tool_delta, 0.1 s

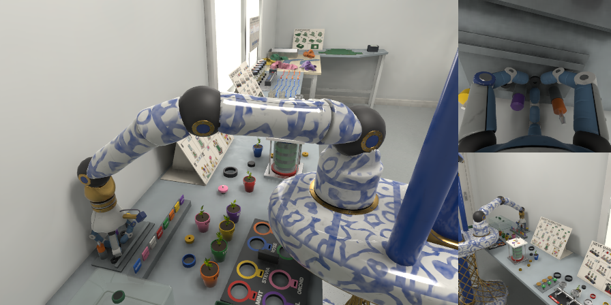R -328 595 543, 0 100 -1, -57 -1 -82, 23, tips 0 -19 133, 17 10 132, -17 10 132. Base. Camera 602, -1 48 88, 100 2 0

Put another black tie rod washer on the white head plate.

R500500504500500500501i500500500m500500500 B500500500
